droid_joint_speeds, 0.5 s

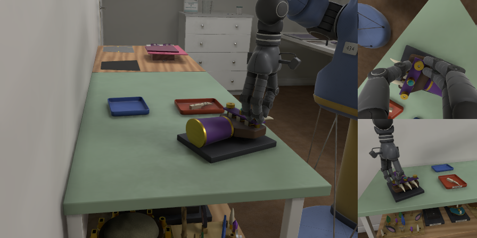R joints 116 11 -105 99 -76 24 158, 714 93 922, 0 0 -100, 94 33 -1, 28, tips 0 -26 177, 15 24 178, -15 25 178. Torso joints 512. Camera 1366 749 1225, -49 -80 -34, -86 51 3

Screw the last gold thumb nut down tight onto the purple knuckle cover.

[0.14, -0.03, -0.12, 0.00, 0.12, 0.12, 0.03, 0.82, 0.000, 0.000, 0.000, 0.000, 0.000, 0.000, 0.000, 0.000, 0.000, 0.003]
